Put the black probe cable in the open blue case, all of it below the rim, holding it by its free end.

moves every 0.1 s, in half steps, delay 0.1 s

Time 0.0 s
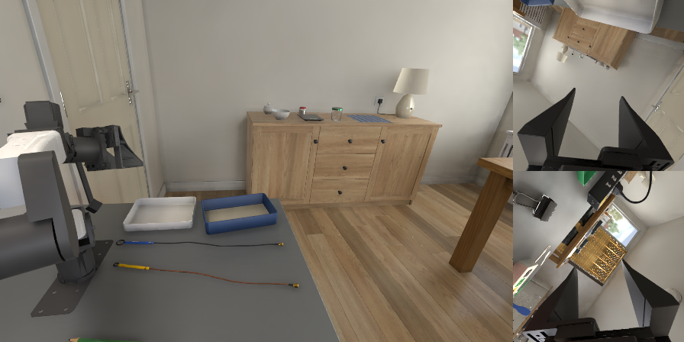C523 R489574194583513555461443573075 L420566403545526585412527538075

hold
L504500501499502501500
L509498502496506502500
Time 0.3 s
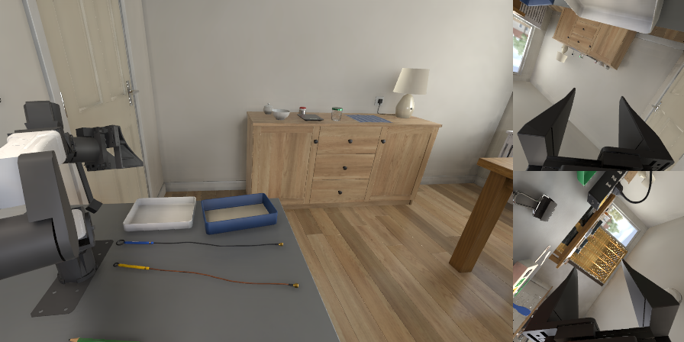C523 R489574194583513555461443573075 L420566403545526585412527538075

L522494506492512503500
L532490510487520505500
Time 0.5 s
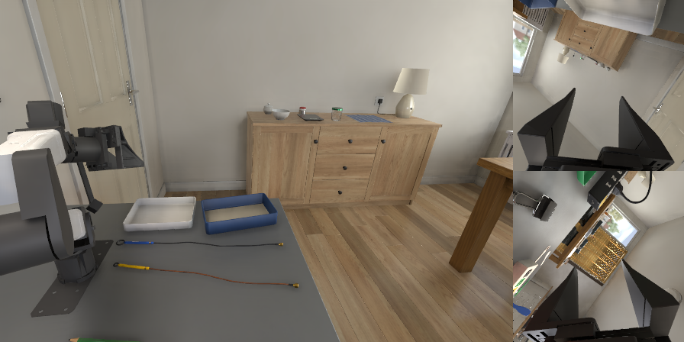C523 R489574194583513555461443573075 L421567404547528584413528540075

L546492509486526509500
L555500504484530512500
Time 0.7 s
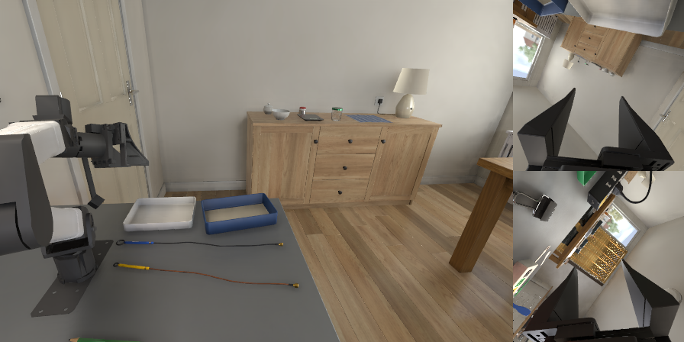C523 R489574194583513555461443573075 L425566405553532578416528546075

L563510496481534515500
L566518487481534518497
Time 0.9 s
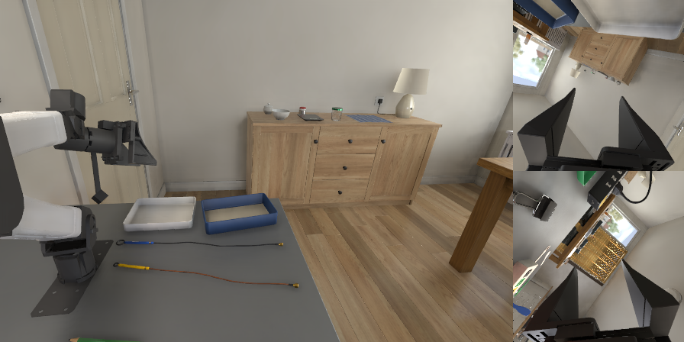C523 R489574194583513555461443573075 L431566405560539570420528553075

L571522478484534521500
L577526472485532522493
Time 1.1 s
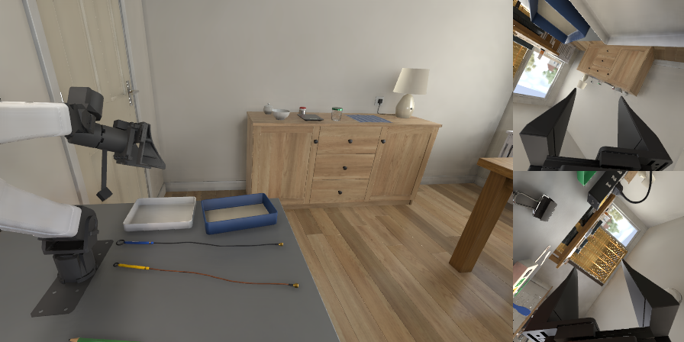C523 R489574194583513555461443573075 L438568403566546560426527561072

L582524472488532522500
L586522473491532522492
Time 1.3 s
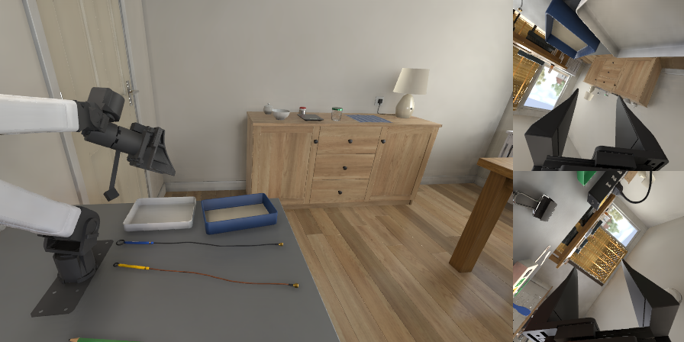C523 R489574194583513555461443573075 L446571400569554549431525568065

L592522473494532522500
L601522472495532523492
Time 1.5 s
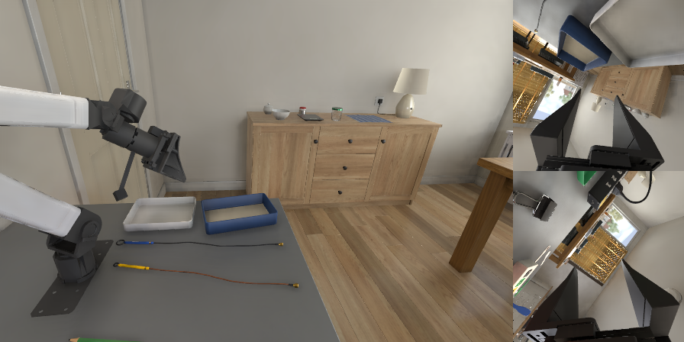C523 R489574194583513555461443573075 L455574397570561539438523575057

L608520471498532523500
L610520471501532523493
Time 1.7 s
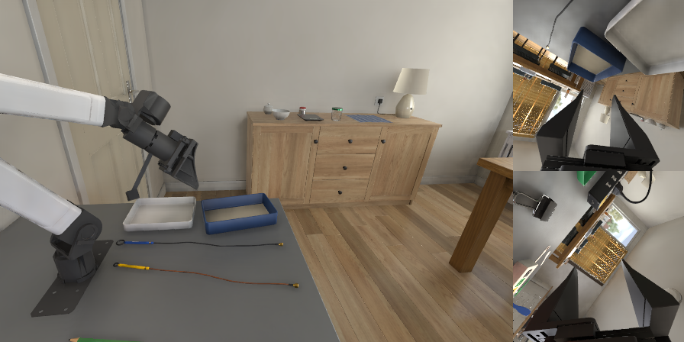C523 R489574194583513555461443573075 L465577394568567529446520581049

L615518469504532522500
L619514467505530521493
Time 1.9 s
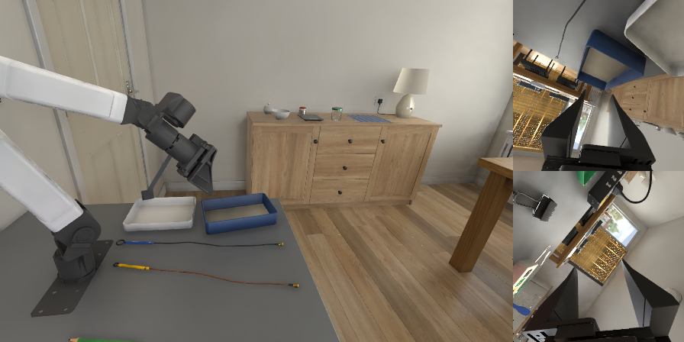C523 R489574194583513555461443573075 L475579391566573521454516587042

L619512465507530520500
L614518458508530521496
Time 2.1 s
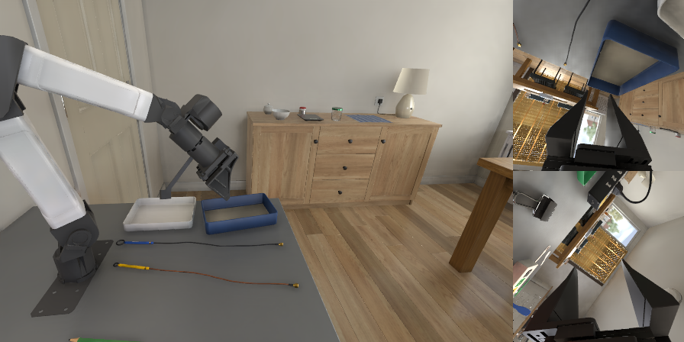C523 R489574194583513555461443573075 L487581388563576515463512592035

L608530449508532524500
L602540444510532522500
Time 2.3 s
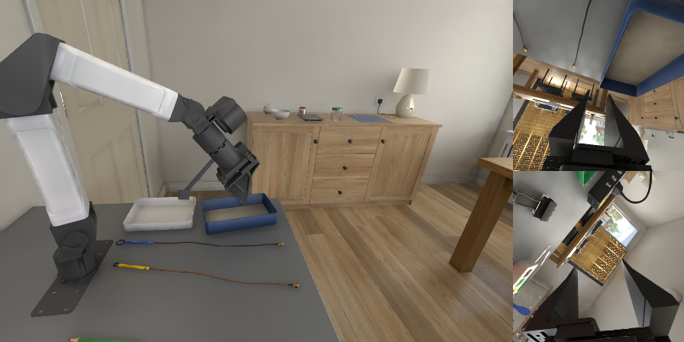C523 R489574194583513555461443573075 L498582384559580511472508596031

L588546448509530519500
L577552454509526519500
